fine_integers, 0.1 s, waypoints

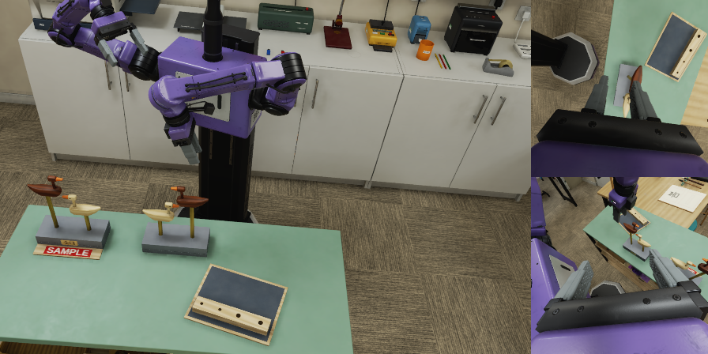R 311 -153 1283, 34 73 -59, 90 -44 -2, 94. L 452 118 1111, -10 31 -94, 96 29 -1, 38. Base. Camera 1422 572 2015, -72 -18 -67, -32 94 9
31128,-15310,128320,-20701,-12829,-10337,9400,45223,11802,111134,-17041,-22903,-2740,3773,0,0,0

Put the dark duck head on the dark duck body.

done
